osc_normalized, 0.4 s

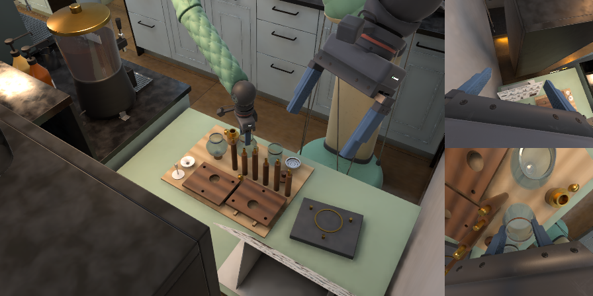R 684 -165 135, 0 0 -100, -61 -79 0, 51. L 1131 295 773, 56 -19 -81, -40 -91 -6, 110. Camera 1534 449 1164, -53 -46 -72, -60 80 -7

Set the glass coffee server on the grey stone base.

[-0.081, 0.354, 0.357, 0.000, 0.000, 0.000, 0.18, -0.008, 0.004, 0.005, 0.000, 0.000, 0.000, -1.00]
